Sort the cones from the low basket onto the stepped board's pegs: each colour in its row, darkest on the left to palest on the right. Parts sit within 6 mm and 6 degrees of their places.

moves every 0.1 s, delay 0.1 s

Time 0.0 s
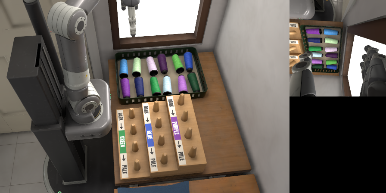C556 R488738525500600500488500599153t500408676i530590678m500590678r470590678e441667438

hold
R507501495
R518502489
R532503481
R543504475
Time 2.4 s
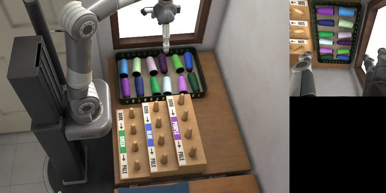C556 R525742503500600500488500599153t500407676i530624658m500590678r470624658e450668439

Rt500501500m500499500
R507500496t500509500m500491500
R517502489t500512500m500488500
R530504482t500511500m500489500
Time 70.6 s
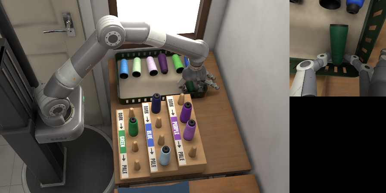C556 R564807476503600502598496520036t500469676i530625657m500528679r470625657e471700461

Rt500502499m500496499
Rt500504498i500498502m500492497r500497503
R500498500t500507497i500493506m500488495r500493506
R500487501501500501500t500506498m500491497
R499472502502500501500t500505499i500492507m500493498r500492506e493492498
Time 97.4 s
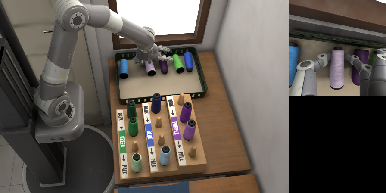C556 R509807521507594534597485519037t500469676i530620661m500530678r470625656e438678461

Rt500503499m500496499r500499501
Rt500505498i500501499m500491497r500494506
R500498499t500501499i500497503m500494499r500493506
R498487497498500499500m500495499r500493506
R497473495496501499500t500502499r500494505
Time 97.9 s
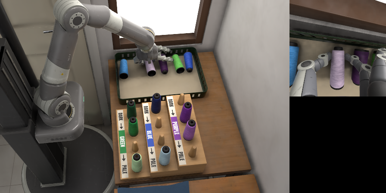C556 R509807521507594534597485519036t500470676i530619662m500529678r470621660e438678460

R496458490494501500500r500494504
R496448484492501500500
R498444479492501501500i500499501r500498501
R501444476492501502500m500497499r500498501
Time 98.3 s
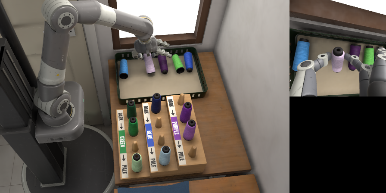C556 R507787515509596525597486519036t500470676i530617664m500529678r470613666e426672451

R505445474492501502500i500500499r500499501
R507445474493500501500t500502500
R509445474494500501500i500502498r500501499
R510445473495501501500r500502499
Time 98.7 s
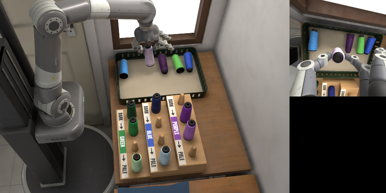C556 R509763504507599516598490519036t500470676i530613666m500529678r470612667e422669443

R510446473495501500500
R510446474495500500500m500498499r500502499
R511446473494500501500
R512447471494500501500t500502499i500506496r500501499
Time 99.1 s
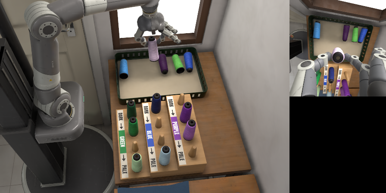C556 R513739492507599509598491519037t500469676i530614666m500529678r470615665e421669440

R513453466495500500500
R515459460495500500500
R518469453494500501500i500501499e510502507
R520479448494501501500t500501500i500498501e512503507
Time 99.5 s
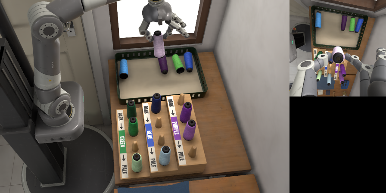C556 R519719475508600501598492519037t500470676i530618662m500530678r470615665e424669441

R521488446494500500500
R521495443494500500500
R521499443495501500500
R521500444495501500500
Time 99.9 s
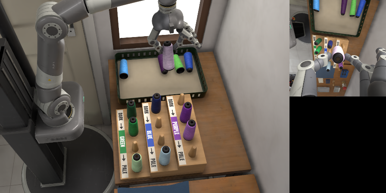C556 R528715451507600493598495519037t500469676i530616664m500529678r470616664e430671441

R521500443495500500500
R522500444495500500500
R521500444495500500500
R521500444495500499500
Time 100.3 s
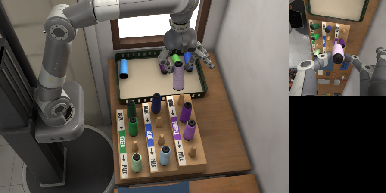C556 R537715429506599488598496519037t500469676i530616664m500529678r470616664e437673441

R521501444495500499500
R521504445494500499500
R520516449494501500500
R517528455494501500500e517509498
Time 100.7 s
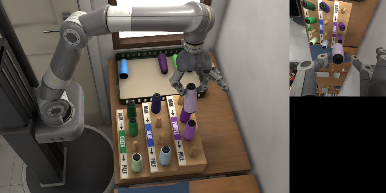C556 R547717400506598479598498519037t500469676i530616664m500529678r470616664e452679437

R512541467493500499500e506503504
R507549482494500499500
R503546494495500499500
R502538500496499499500
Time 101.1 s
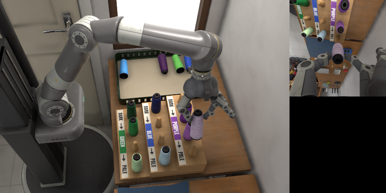C556 R551735387505596471598500518037t500469676i530616664m500529678r470616664e455680438

R500524503
R499512502499500499500
R499505501
hold
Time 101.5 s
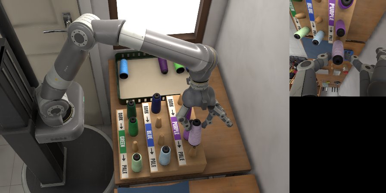C556 R552745387506595468598500519037t500469676i530616664m500529678r470616664e454680440

hold
hold
R503500488506500501500t500503499i500499501m500496499
R505502476512500503500i500497502r500498501
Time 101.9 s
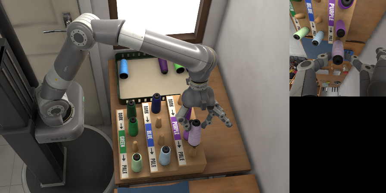C556 R552745387506595470598500519037t500469676i530616664m500529678r470616664e455680438

R504510477512500503500i500496503r500497502
R502516488510500502500i500496503r500496502
R501523494508500501500i500497503m500495499r500497502
R501530493506500501500t500503499i500496503r500496503
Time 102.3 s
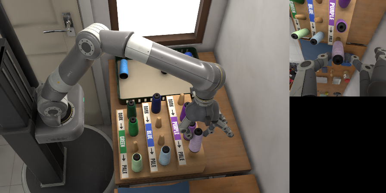C556 R553749380502599484598501519036t500470676i530613666m500529678r470613666e462684432

R501529495504500500500t500504499i500495503m500494499r500496503
R500525500i500497502r500494504
R499519501i500497502r500495503
R500514500i500496502m500494499r500495503
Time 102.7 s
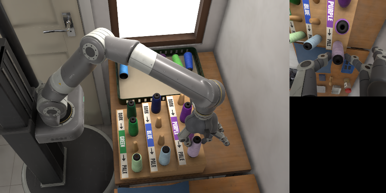C556 R553762378502600491598500519036t500470676i530608670m500529678r470608669e465686429

hold
R500501500
Rt500505499i500498501
hold
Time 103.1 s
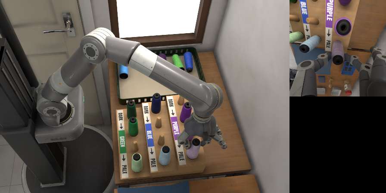C556 R553765378502600491598500519035t500470676i530604672m500528678r470604672e465686430

Rt500503499m500496499
Rt500501500i500501500m500498500
R500497500t500499500m500501500
R500486501t500498500m500502500
R499475505t500496500m500503500
R495473522t500495500m500504500e488492510
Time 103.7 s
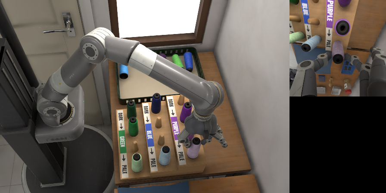C556 R553759379502600491598500519039t500468676i530604672m500530678r470603672e463685430

R492478541500500499500t500488500i500509494m500512500r500510494e480488518
R490485553501501499500t500486500i500513491m500514500r500515490
R488491556501501499500i500514490r500516489
R488498557501501499500i500512490r500512490
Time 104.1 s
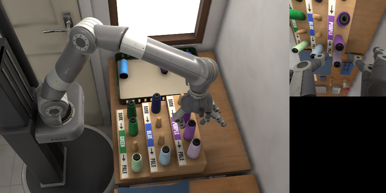C556 R549752400504600491598497518064t500456676i530615665m500543678r470616664e453679437

R488502559502501499500i500509493r500508493
R489507558t500498500i500506495
R489512557501500499500
R489517557501500499500
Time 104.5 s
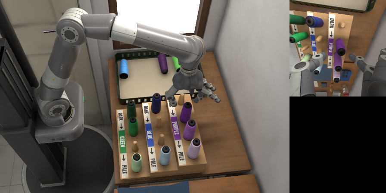C556 R544755427506600493598495517069t500453676i530623658m500545678r470624658e442675442

R489520555502501499500i500503497r500501499
R490523554502501498500
R489524553e492499514
R489524553502500499500e494501516
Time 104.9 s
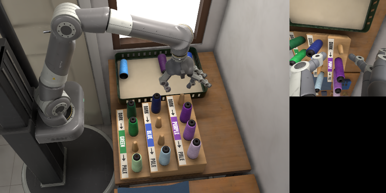C556 R540765451508599494598493516069t500453676i530623659m500545678r470624657e438674447

R490525554502500498500
R489524553501501498500
R489523553501501498500
R490524553
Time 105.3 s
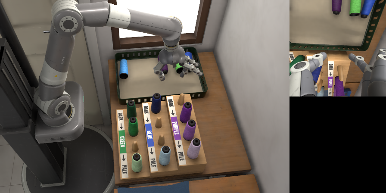C556 R535776475511599495598490515069t500453676i530623659m500545678r470624657e437676455

R490524553502500499500
R489524553502500498500
R489523551502500498500
R491519542
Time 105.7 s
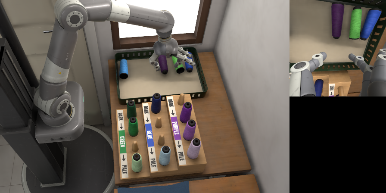C556 R531787499513599497598488514069t500453676i530623659m500545678r470624657e438680465

R494515532501500499500
R496509520
R498504511501500499500
R499502504
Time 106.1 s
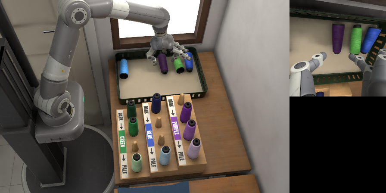C556 R529792509514599498598486513069t500453676i530623659m500545678r470624657e439683470

hold
R500500500
hold
R500502500t500504500i500502498m500496500
R501513500499501500500t500505500m500495500e501505509
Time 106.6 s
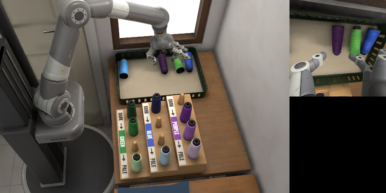C556 R529792510514599498598486514069t500453676i530623659m500545678r470624657e439683470

R503524500498501499500t500505500m500495500
R504526501498500499500t500505500m500495500
R504522499t500505500m500495500
R503518498t500505500m500495500
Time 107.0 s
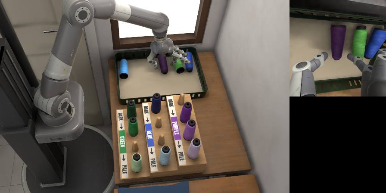C556 R530803510515599495598486513057t500458676i530622660m500539678r470624657e441687476

R502516499t500505500m500495500
R501509500t500505500m500495500
Rt500505500m500495500
Rt500505500m500495500
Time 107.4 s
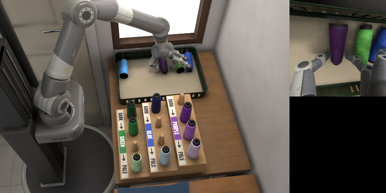C556 R531807509515599496598486513048t500463676i530622660m500534678r470624657e443689477

Rt500505500m500495500
Rt500505500m500495500
Rt500505500m500495500
Rt500502500m500499500
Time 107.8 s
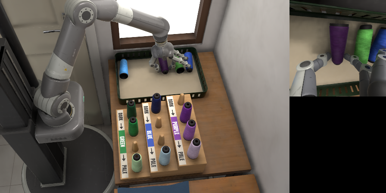C556 R531807509515599496598486513038t500468676i530622660m500529678r470624657e443688477

Rt500503499i500502498m500495498r500499501
Rt500505498i500499501m500490497r500496504
Rt500507498i500495504m500487496r500493506
Ri500492506r500492506
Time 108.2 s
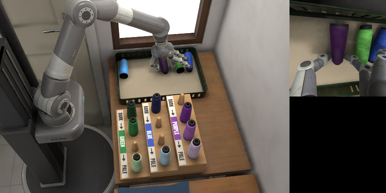C556 R531807509515599496598486513035t500469676i530620661m500528678r470622660e443688477

Rt500508498i500491507r500492506
Ri500492506r500492506
Ri500492505r500492505
Ri500495503m500488497r500492505
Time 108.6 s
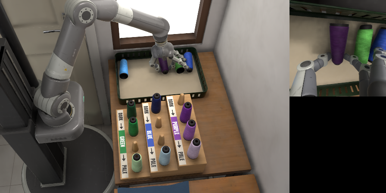C556 R531807509515599496598486513035t500469676i530610669m500527678r470612667e443688477

R500498500t500507498i500496502m500489497r500492505
R498486500502500500500t500505499i500495503m500491498r500492505
R495470501504500501500m500493498r500492504
R493454503506499502500t500504499i500497501m500494498r500495503
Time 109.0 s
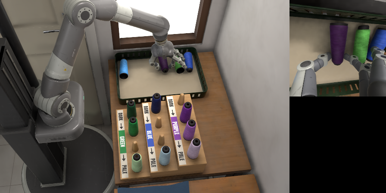C556 R530803510515599498598485513035t500469676i530605672m500528678r470603672e442687475

R492445505508499503500t500503499i500501499r500501500
R495441496507499505500m500495498r500505498
R501443483505499505500i500505497m500495499r500506496
R508451467503500504500i500505497m500496499r500506496
